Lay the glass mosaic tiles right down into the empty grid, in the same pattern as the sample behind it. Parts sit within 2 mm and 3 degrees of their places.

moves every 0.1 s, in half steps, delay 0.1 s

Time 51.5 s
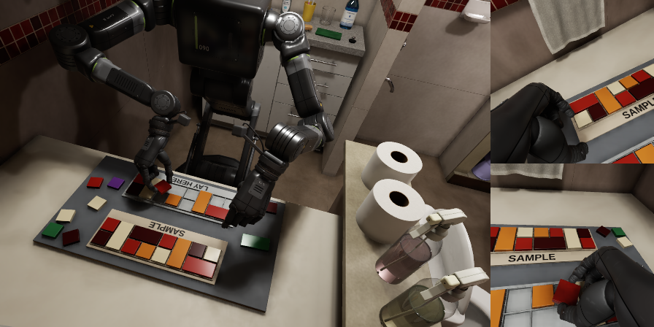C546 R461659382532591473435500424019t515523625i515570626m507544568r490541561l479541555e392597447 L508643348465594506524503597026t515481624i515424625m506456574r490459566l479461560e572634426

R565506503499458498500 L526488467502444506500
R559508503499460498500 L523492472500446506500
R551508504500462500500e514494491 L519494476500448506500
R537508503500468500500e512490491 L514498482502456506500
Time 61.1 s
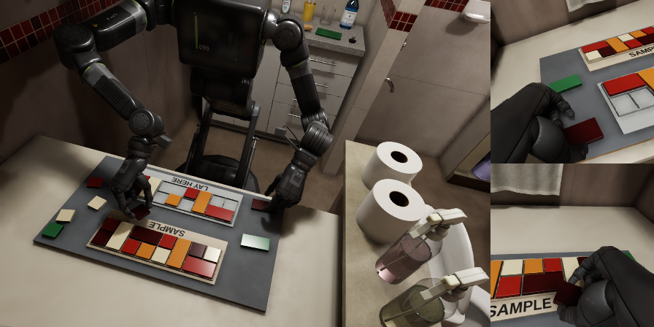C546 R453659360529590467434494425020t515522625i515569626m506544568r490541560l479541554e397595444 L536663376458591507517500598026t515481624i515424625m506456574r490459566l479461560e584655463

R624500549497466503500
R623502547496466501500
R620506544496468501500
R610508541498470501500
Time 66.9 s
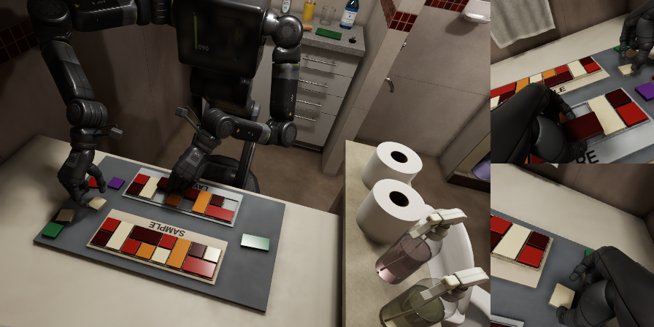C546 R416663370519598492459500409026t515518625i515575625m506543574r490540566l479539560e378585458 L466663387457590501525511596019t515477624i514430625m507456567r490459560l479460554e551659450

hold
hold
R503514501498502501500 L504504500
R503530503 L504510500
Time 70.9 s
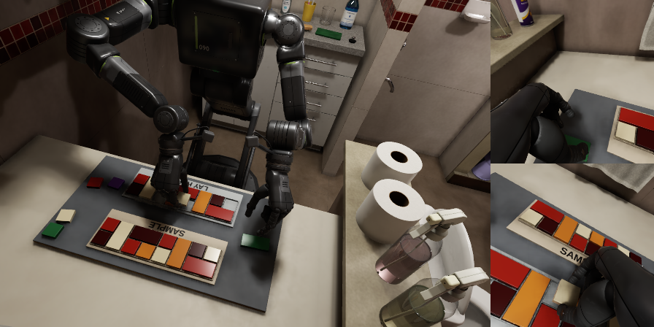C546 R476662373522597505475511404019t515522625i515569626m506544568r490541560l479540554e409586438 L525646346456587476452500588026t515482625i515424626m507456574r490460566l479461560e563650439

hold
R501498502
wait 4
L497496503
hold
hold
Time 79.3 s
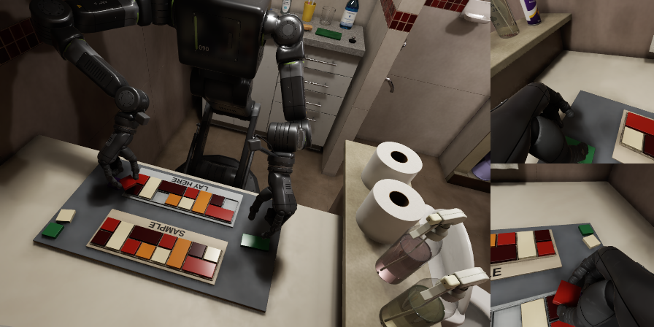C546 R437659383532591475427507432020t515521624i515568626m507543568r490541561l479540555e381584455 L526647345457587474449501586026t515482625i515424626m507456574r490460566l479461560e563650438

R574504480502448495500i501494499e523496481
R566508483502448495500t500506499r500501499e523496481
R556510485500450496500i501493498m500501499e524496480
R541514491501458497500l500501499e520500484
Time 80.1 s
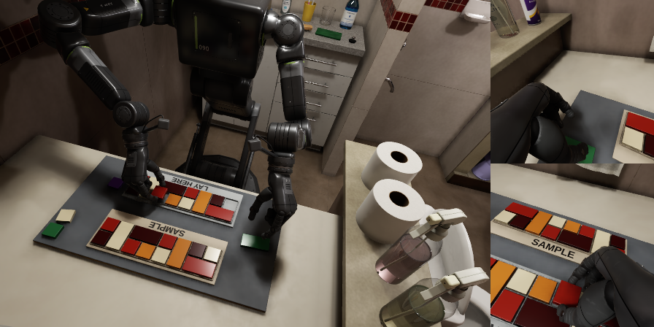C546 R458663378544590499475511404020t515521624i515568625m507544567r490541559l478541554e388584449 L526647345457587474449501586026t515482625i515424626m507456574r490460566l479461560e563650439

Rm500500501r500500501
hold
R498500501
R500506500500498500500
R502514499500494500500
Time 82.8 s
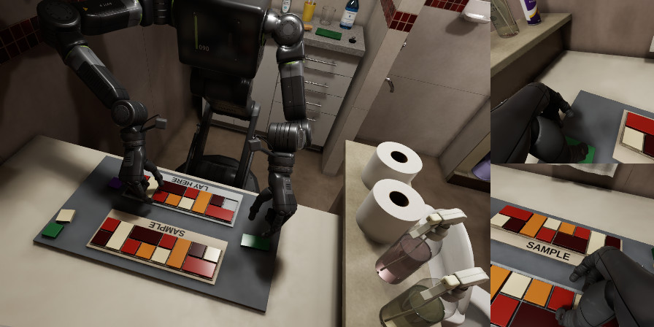C546 R453660376543590493464509407027t515517625i515575626m507543571r490541562l478540557e386584451 L526647345457587474449501586026t515482625i515424626m507456574r490460566l479461560e563650439

R423480482491554499500m500500503r500499503l501499502
R412486478491556499500r500500502l501500502
R407492476489556500500r500500502
R408498477489554500500e492510507
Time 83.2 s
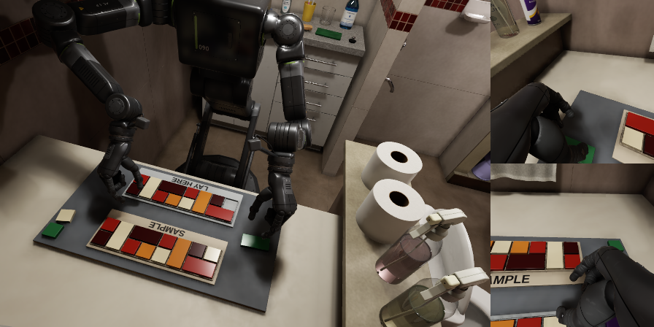C546 R438658371538589474436505424026t515518625i515575626m507543574r490540565l479539559e383586453 L526647345457587474449501586026t515482625i515424626m507456574r490460566l479461560e563650439

R410500477489554500500
R409502475491556499500
R412510476491556499500
R417512478491554499500
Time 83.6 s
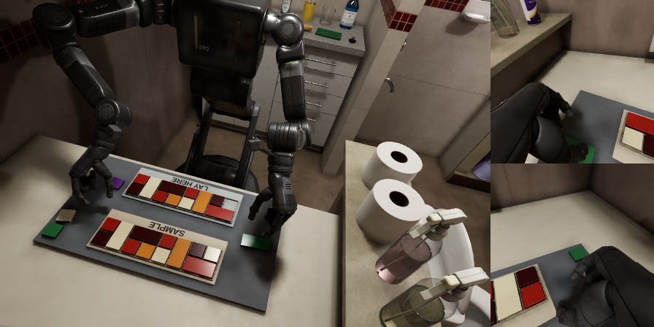C546 R419658365525586456411502454026t515518625i515575626m507543574r490540566l479539559e382588454 L526647345457587474449501586026t515482625i515424626m507456574r490460566l479461560e563650439

R426514481492554501500
R439516485492552501500
R456514487492542501500
R469512492494532500500
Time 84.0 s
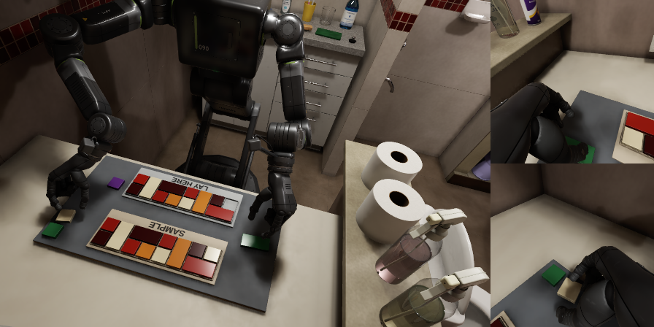C546 R403662360505583444400500492026t515518625i515575626m507543574r490540566l479539559e387594451 L526647345457587474449501586026t515482625i515424626m507456574r490460566l479461560e563650439

R481508496496520500500
hold
hold
hold
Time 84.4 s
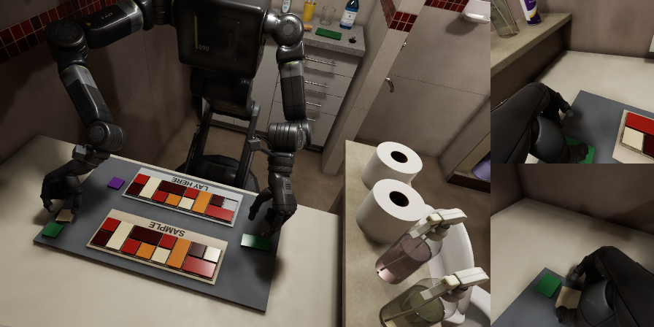C546 R401663359500582442400500501026t515518625i515575626m507543574r490540566l479539559e389596449 L526647345457587474449501586026t515482625i515424626m507456574r490460566l479461560e563650439

R499516503501500502500
R499532503
R499532503
R498516501
R501506502
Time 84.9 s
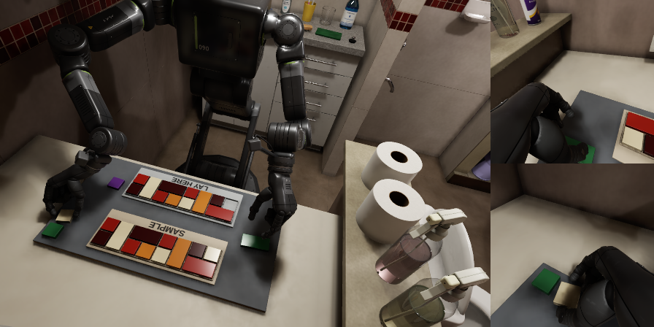C546 R400668359499582443400499501026t515518625i515575626m507543574r490540566l479539559e390599449 L526647345457587474449501586026t515482625i515424626m507456574r490460566l479461560e563650439

hold
hold
hold
Rt499503500i500497500
Rt499505500i500494500
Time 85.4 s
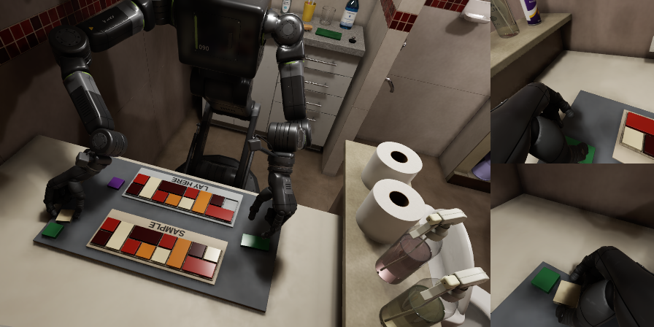C546 R400669360499582443400500501026t516519624i515575626m507543574r490540566l479539559e390599449 L526647345457587474449501586026t515482625i515424626m507456574r490460566l479461560e563650439

hold
Rt499505500i500494500
Rt499505500i500495500
Rt499506500
Rt499504499i500495499
Rt499506498i501492498m500500498r500500497l500500498
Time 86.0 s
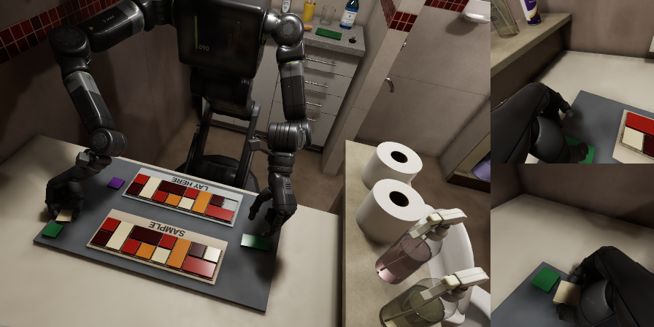C546 R400669360499582443400499501020t516522625i515571626m507543574r490540566l479539559e390599449 L526647345457587474449501586026t515482625i515424626m507456574r490460566l479461560e563650439

R499500503t499506498m500500497
R499488503t499508498i501491498m500500497r500500497l501500497
R503476503500498500500i501492499m500500497r500500497
R523468504500488500500t500507499i500494499m500500497l500501498
R548470507499478503500r500501498
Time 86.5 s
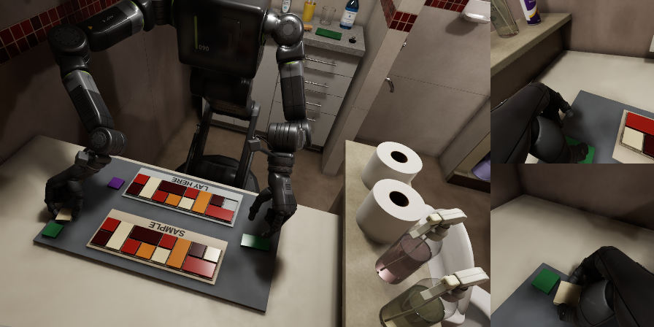C546 R401666360500582443400500499019t515522624i515569626m507544570r490540562l479539556e389597449 L526647345457587474449501586026t515482625i515424626m507456574r490460566l479461560e563650439

R575472512499466503500l500501499
R598476516497460503500
R616478518496458501500e509482490
R625482519497458503500
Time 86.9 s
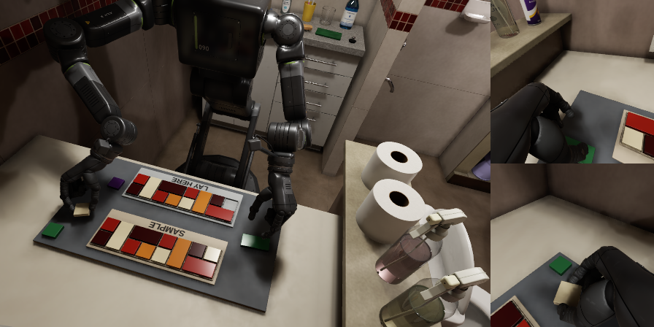C546 R415662362510582443402498479019t515522624i514569626m507543568r490541561l479540555e388595450 L526647345457587474449501586026t515482625i515424626m507456574r490460566l479461560e563650439

R629486517499458503500
R629490519499458503500
R631492518498458501500
R629494519496458501500
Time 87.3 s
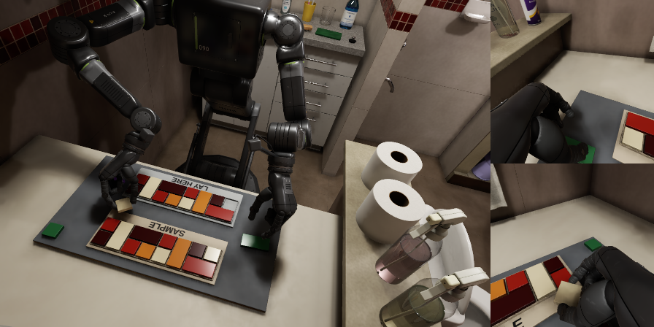C546 R441659365525581447412495452019t515522624i514569626m507543568r490541561l479540555e393593446 L526647345457587474449501586026t515482625i515424626m507456574r490460566l479461560e563650439

R631496518497458503500
R629498519497458503500e552498474
R629500519499458503500
R627502518498458501500
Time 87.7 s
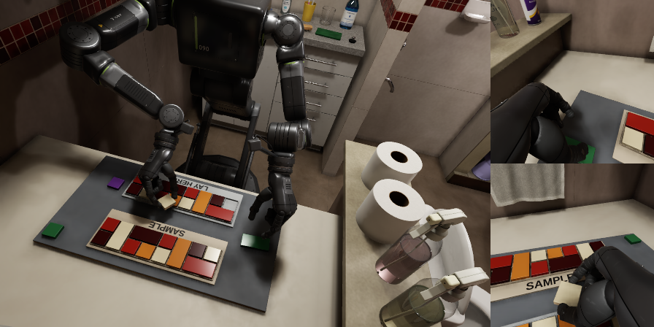C546 R471659370539581456433492426019t515522624i514569626m507543568r490541561l479540555e406593439 L527647345457587474449501586026t515482625i515424626m507456574r490460566l479461560e563650439

R624506517498458501500
R615506516496458501500t502507499
R599508513497460503500
R580510512497464503500
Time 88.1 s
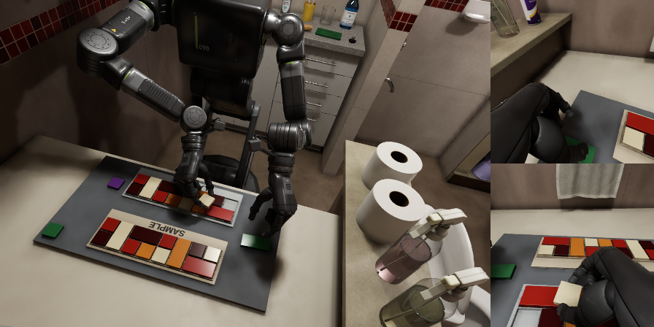C546 R497661374549581468458490410019t516522624i514569626m507543568r490541561l479540555e417595436 L527647345457587474449501586026t515482625i515424626m507456574r490460566l479461560e563650439

R557508508498472501500
R539506507498480501500i501493499
R519502504500490500500t500507499
Ri501494499
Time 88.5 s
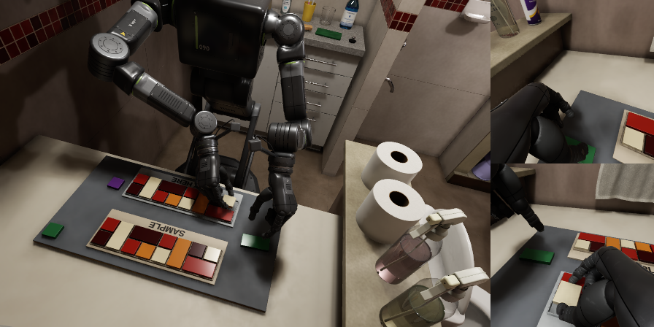C546 R507663375553582476474489404019t516522624i514569626m507543568r490541561l479540555e421596435 L527647345457587474449501586026t515482625i515424626m507456574r490460566l479461560e563650439

hold
hold
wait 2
R496496501
hold
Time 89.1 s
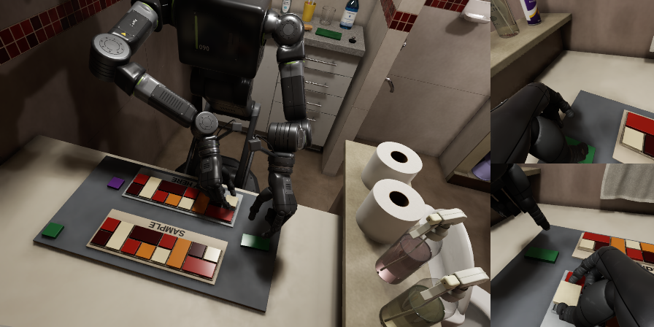C546 R508663375553582477475489404019t516522624i515569626m507543568r490541561l479540555e421596435 L527647345457587474449501586026t515482625i515424626m507456574r490460566l479461560e563650439

hold
hold
R498500505498498501500
R497504508498496501500
R497508508500496500500
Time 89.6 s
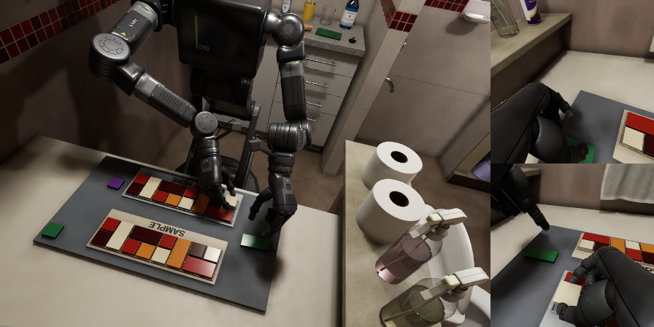C546 R508663375553582477476488404019t516522624i515569626m507543568r490541561l479540555e421595435 L527647345457587474449501586026t515482625i515424626m507456574r490460566l479461560e563650439

R498510505
R499510503e504504499
R498508501e504502499
R498504501e504502499
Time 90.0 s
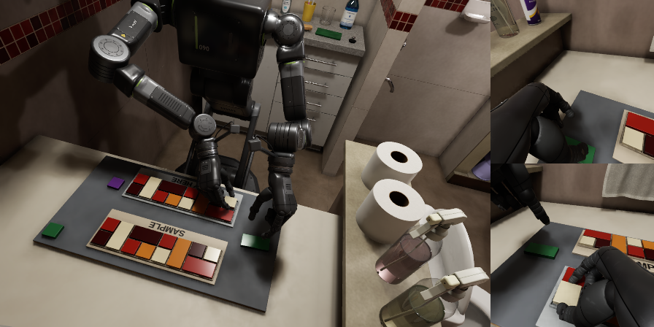C546 R508665376553582478477489403019t516522624i515569626m507543568r490541561l479540555e420597435 L526647345457587474449501586026t515482625i515424626m507456574r490460566l479461560e563650439

hold
hold
R501498502
R503496501500502500500i501493498
R503498501i501492498r500501499
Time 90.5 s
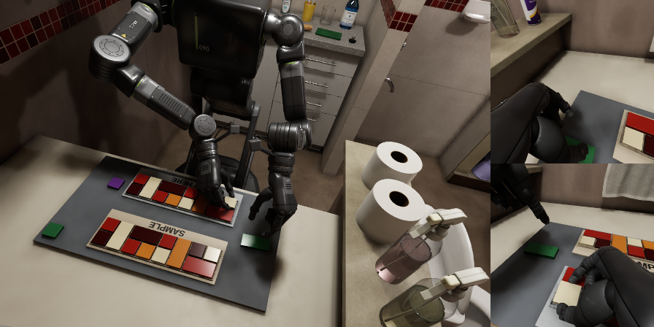C546 R508666376553582478477489403019t516522625i515569626m507543568r490541561l479540555e421597435 L527647345457587474449501586026t515482625i515424626m507456574r490460566l479461560e563650438

R501500502t500506499i501493499
R499502503t499506499
hold
hold
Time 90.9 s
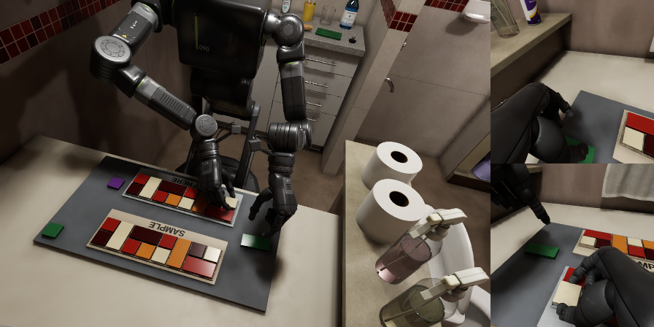C546 R508666376553582477477488403019t516522625i515569626m507543568r490542560l479540555e421597435 L527647345457587474449501586026t515482625i515424626m507456574r490460566l479461560e563650438

hold
Rt500503499i500497499
R499504503t501500500i500501500
Rt500499500
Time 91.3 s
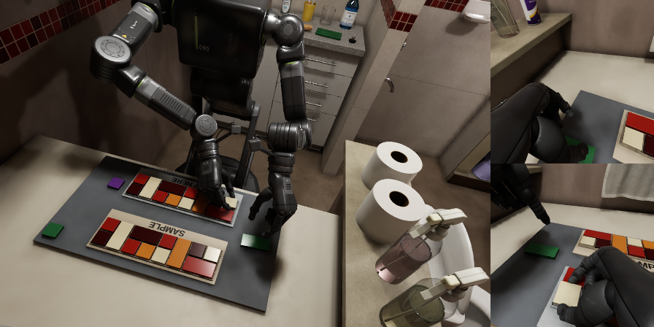C546 R508666376553582477476488404020t515521624i515569626m507543568r490542560l479540555e421597435 L527647345457587474449501586026t515482625i515424626m507456574r490460566l479461560e563650438

R499502503t500499500i500502500
R499502503502500499500t500498500i500503500
Rt500498500i500504500
Rt500496500i500508500m500500502r500500502l500500502
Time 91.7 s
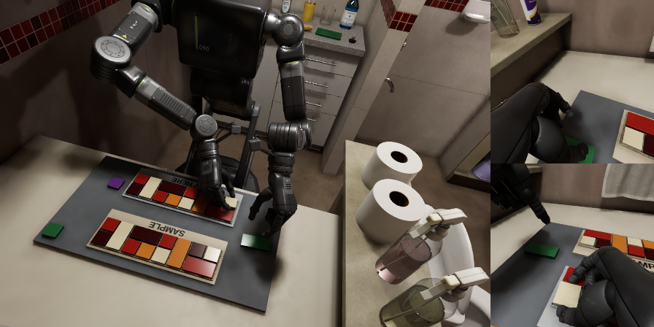C546 R508666376553581477476488404022t515520625i516570625m507543568r490542560l479540555e421597435 L527647345457587474449501586026t515482625i515424626m507456574r490460566l479461560e563650438

Rt500499500i499508500m500500504r500498503l500499503
Rm500500505r500499504
Rr500499503l500499503
R498494501i499502500
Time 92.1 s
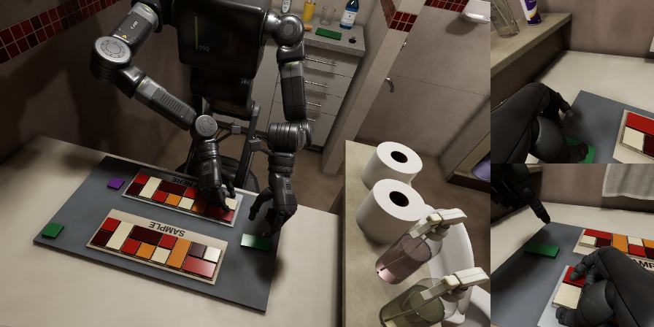C546 R508666376553581477477489403028t515517625i516577625m507543572r490540563l478539557e421597435 L527647345457587474449501586026t515482625i515424626m507456574r490460566l479461560e563650438

R498482501i499501500m499500501r500500502
R487468501500506500500i499500500
R468458501502514499500i500497500
R444454500504522499500
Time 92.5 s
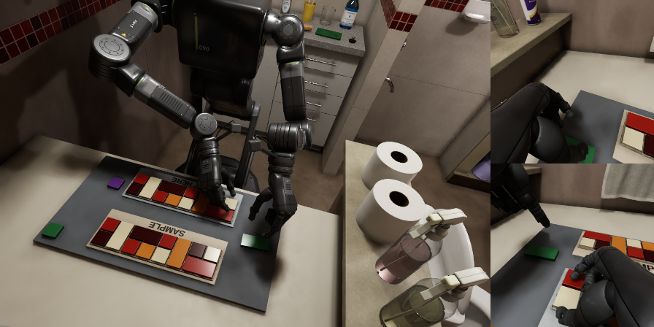C546 R507662376553582476474489404028t515518625i514578625m506543574r490540566l478539559e419594435 L527647345457587474449501586026t515482625i515424626m507456574r490460566l479461560e563650438

R419444497504528499500
R402440495504532500500e446450516
R388436493504534500500e438446522
R381438492504534500500e436446529
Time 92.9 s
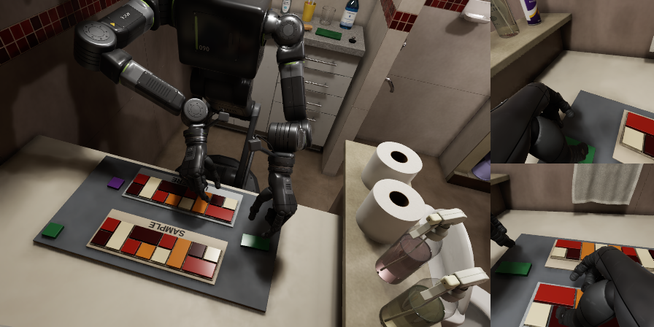C546 R490651374547582468455492411027t515518625i515576625m506543574r490540566l478539559e408585438 L526647345457587474449501586026t515482625i515424626m507456574r490460566l479461560e563650439

R377444491506534500500
R377440491504534499500
R376450494504534500500 L499500503
R375448492504534500500
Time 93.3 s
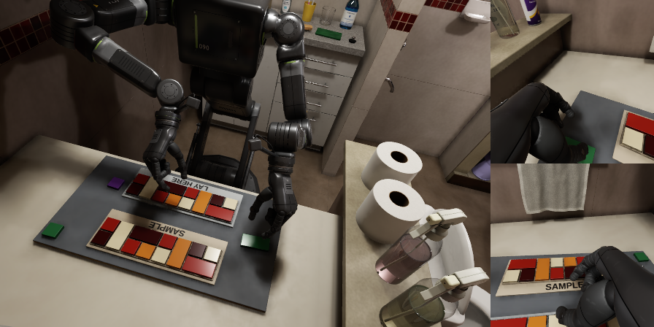C546 R468641372541583462438495422027t515518625i515576625m506543574r490540566l478539559e398578443 L527647345457587474449501586026t515482625i515424626m507456574r490460566l479461560e563649439

R377450491506532500500
R374450490504532500500
R375452492504534500500e459472539
R377456491504534500500e466474539
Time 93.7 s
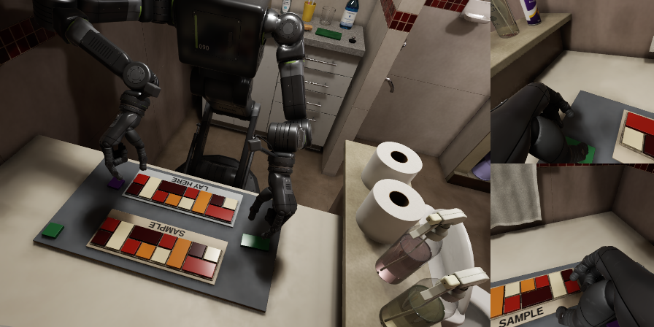C546 R439630369530584456419497441027t515518625i515576625m506543574r490540566l478539559e385571454 L526647345457587474449501586026t515482625i515424626m507456574r490460566l479461560e563649439

R381460492504534500500e474478532
R392470492504532500500
R409470492504530499500
R430484497504526499500
